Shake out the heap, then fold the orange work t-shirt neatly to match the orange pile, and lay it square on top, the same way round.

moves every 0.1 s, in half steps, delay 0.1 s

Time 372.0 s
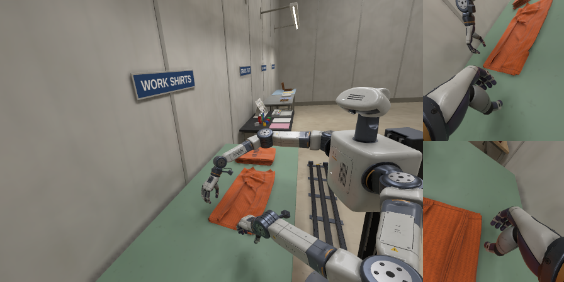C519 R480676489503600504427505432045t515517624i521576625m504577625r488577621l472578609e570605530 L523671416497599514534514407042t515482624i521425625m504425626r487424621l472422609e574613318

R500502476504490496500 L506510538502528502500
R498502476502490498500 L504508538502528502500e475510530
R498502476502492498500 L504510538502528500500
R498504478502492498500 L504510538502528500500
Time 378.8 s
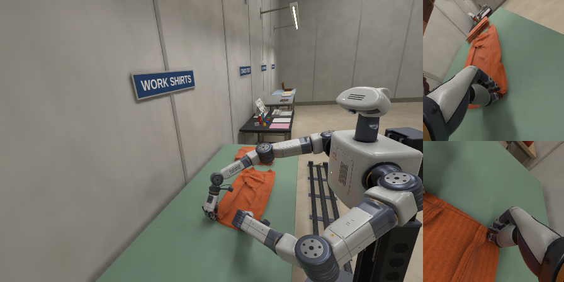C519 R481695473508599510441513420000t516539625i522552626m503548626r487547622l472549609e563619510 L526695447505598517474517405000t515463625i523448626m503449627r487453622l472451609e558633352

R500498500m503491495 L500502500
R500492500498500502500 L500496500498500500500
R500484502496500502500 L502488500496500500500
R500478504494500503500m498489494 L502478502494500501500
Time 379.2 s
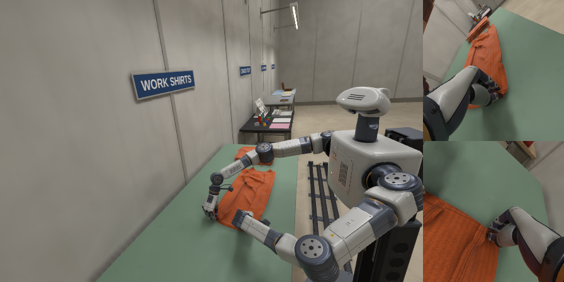C519 R481694473507599510441512420000t518539625i523553626m508549626r487547622l472549609e564618512 L526694447505599516474517405000t515463625i523448626m503449627r487453622l472451609e558632352

R502474504494500505500 L502474504494498503500
R502474504494500505500 L502474504494498503500
R502474504494500505500e502480524 L502476502494498501500
R502476502494500503500 L502474502494498501500
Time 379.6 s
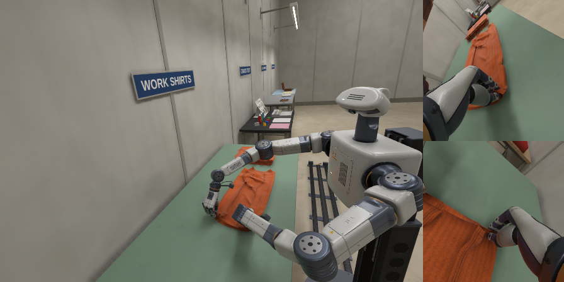C519 R481689474504600506441508419000t518539625i523553626m507549626r487547622l472549609e565615517 L527689448503599512474512404000t515463625i523448626m503449627r487453622l472451609e556628351

R502474504494500503500 L502474504494498501500e490472503
R502474504494500503500 L502474504494498503500e490470503
R500474504494500505500 L502474504494500503500
R500476504 L502476504494500501500
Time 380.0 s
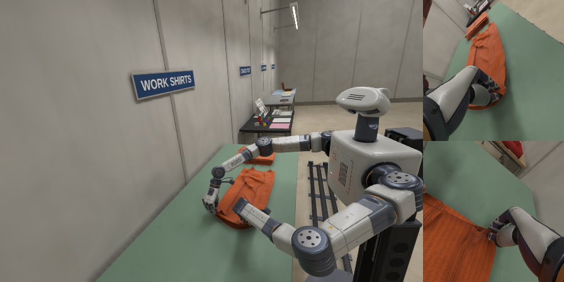C519 R481683475502600502441502419000t518539625i523553626m507549626r487547622l472549609e566612522 L527683448502600507475507403000t515463625i523448626m503449627r487453622l472451609e555623352

R502480502496500502500 L502480502
R502486502 L500486502498498500500
R500494502 L500492500
hold
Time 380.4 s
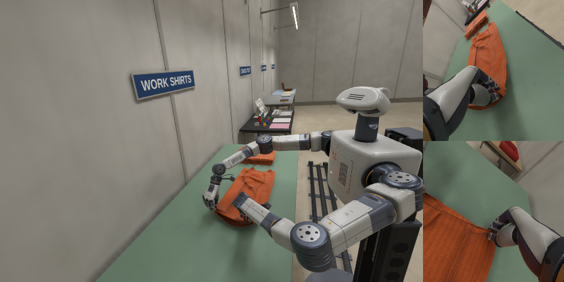C519 R482680475501600500441500419000t518539625i523553626m507549626r487547622l472549609e567611524 L527680449502600505476506403000t515463625i523448626m503449627r487453622l472451609e554620352

L500500500
hold
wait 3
R502492504498500502500 L502492504498500500500
R505482508 L505482508
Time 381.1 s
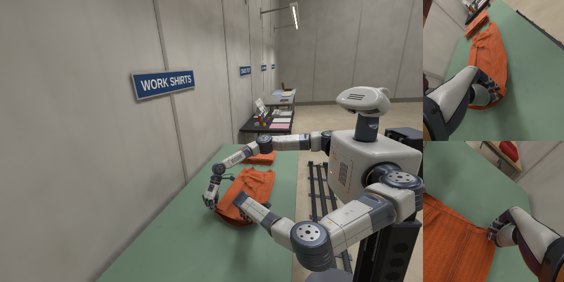C519 R482680475501600500441500419000t518539625i523553626m507549626r487547622l472549609e567611524 L527680449502600505476505403000t515463625i523448626m503449627r487453622l472451609e554620352

R507468515496500502500 L507470515496500502500
R510462519496500502500 L512462519494500503500
R510458519494500505500 L512458521494500501500
R510458519 L512456521494500501500e490462517
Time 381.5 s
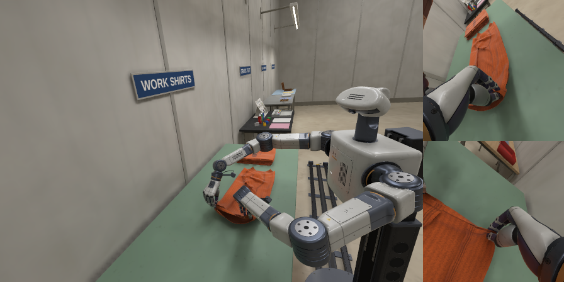C519 R483674478498600498441497419000t518539625i523553626m507549626r487547622l472549609e570607530 L529674452500600502476502403000t515463625i523448626m503449627r487453622l472451609e552615355

R510456521494500503500e517474531 L510456521494500501500
R510456519494500503500 L512458521494500501500
R510458521494500505500 L512458521494500501500
R512460521 L512460523494500503500
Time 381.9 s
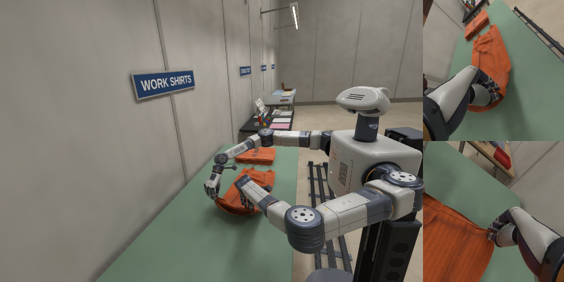C519 R485665482496600494441493419000t518539625i523553626m507549626r487547622l472549609e573603537 L531665456500600498477498403000t515463625i523448626m503449627r487453622l472451609e551608359

R513464527496500502500 L513462527494500503500
R515466529496500502500 L515466531494500501500
R515468533494500503500 L515466533494498501500
R515468531494500503500 L515468533494498501500
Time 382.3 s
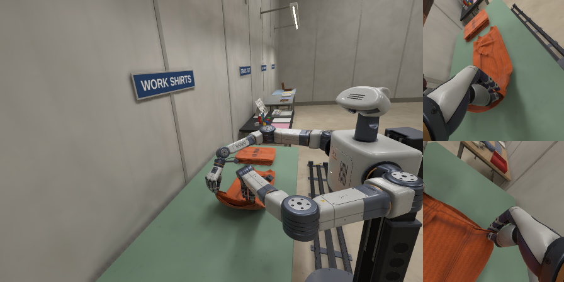C519 R487657487494599491441489420000t518539625i523553626m507549626r487547622l472549609e578600543 L534657461499600494477494403000t515463625i523448626m503449627r487453622l472451609e549602365

R515468531496500502500 L515468533494498503500
R517466529496498502500 L517468533494498503500
R515468533496500502500 L517466531494498503500
R515470531496500502500e526486524 L517468531494498501500
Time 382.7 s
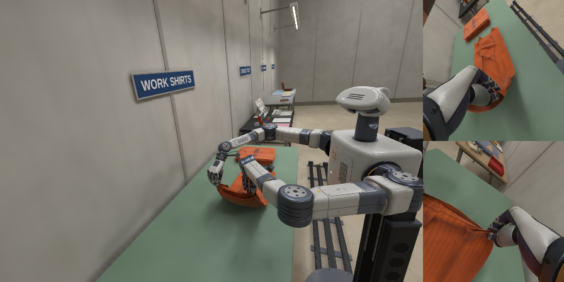C519 R491650494492599488442485420000t518539625i523553626m507549626r487547622l472549609e583599548 L538650469498599489479489403000t515463625i523448626m503449627r487453622l472451609e549597372

R512474525496500502500 L513474527494498501500e501472534
R510480517 L510482519
R505488510498500500500 L503488510
hold
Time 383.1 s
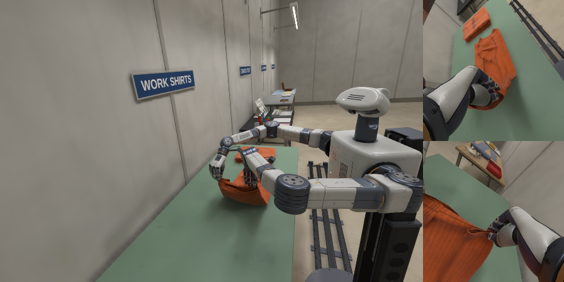C519 R493646498490599486442483420000t518539625i523553626m507549626r487547622l472549609e586597551 L540646473497599486479486403000t515463625i523448626m503449627r487453622l472451609e549593376

hold
hold
hold
L502500500
B500499500
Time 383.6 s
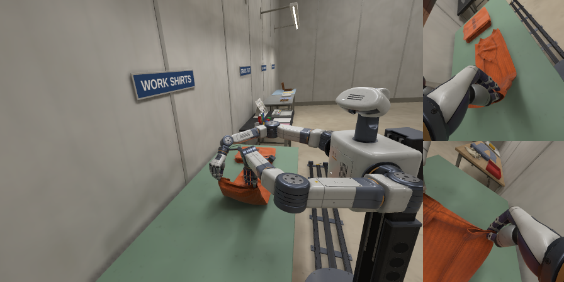C519 R493646498490598486442483420000t518539625i523553626m507549626r487547622l472549609e586597551 L540646473497599487479486403000t515463625i523448626m503449627r487453622l472451609e549593376

B498494500
B495485500
B492474500
R503500508 B488464500
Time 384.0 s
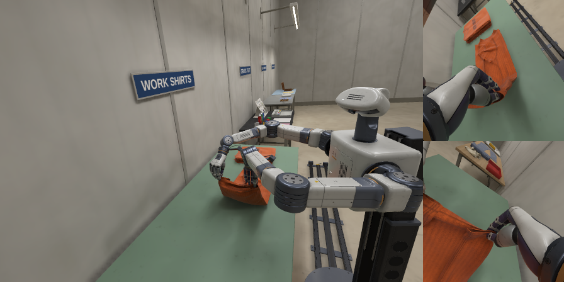C519 R494646501491599486442483420000t518539625i523553626m507549626r487547622l472549609e589597557 L541646476498599487479487403000t515463625i523448626m503449627r487453622l472451609e551593382

B485455500
B483448500
B481443500
B479440500
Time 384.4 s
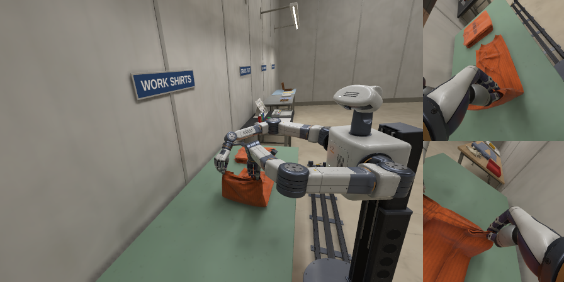C519 R503646522490599486442483420000t518539625i523553626m507549626r487547622l472549609e598597578 L550646496497599487479487403000t515463625i523448626m503449627r487453622l472451609e561593403

B479437500
R502498500500500502500 B479437500
B479438500
R500500500 B480441500
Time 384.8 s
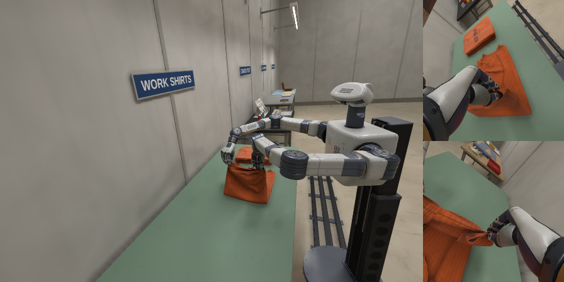C519 R515646548490598486442482420000t518539625i523553626m507549626r487547622l472549609e610597605 L562646523497599487479486403000t515463625i523448626m503449627r487453622l472451609e572593429

B482445500
B484452500
B486460500
B490469500
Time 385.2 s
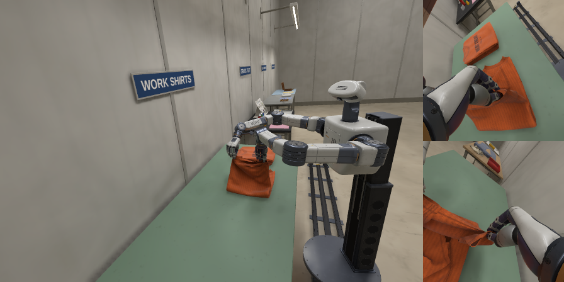C519 R526646573489598486442482420000t518539625i523553626m507549626r487547622l472549609e619597625 L573646547497599486479486403000t515463625i523448626m503449627r487453622l472451609e582593450

B493478500
B496489500
hold
hold
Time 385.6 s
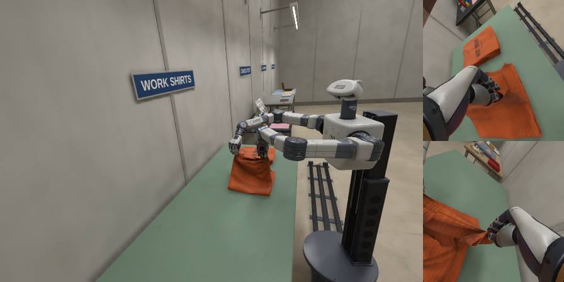C519 R528646578489598485442482420000t518539625i523553626m507549626r487547622l472549609e622597631 L575646553497599486479486403000t515463625i523448626m503449627r487453622l472451609e584593456

hold
hold
hold
hold
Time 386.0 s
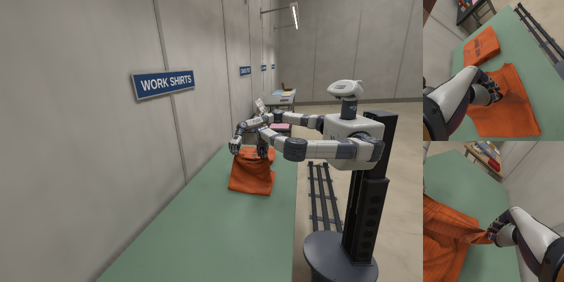C519 R528646577490598486442482420000t518539625i523553626m507549626r487547622l472549609e622597631 L575646552497599487479486403000t515463625i523448626m503449627r487453622l472451609e584593456

hold
hold
hold
hold
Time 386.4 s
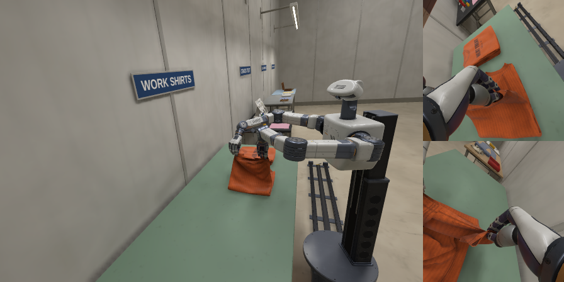C519 R528646578490598486442482420000t518539625i523553626m507549626r487547622l472549609e622597631 L575646552497599487479486403000t515463625i523448626m503449627r487453622l472451609e584593456

hold
R504506504 L505506506
R509514509498500502500 L509516511498498500500
R514526517494502505500 L516526519496498500500
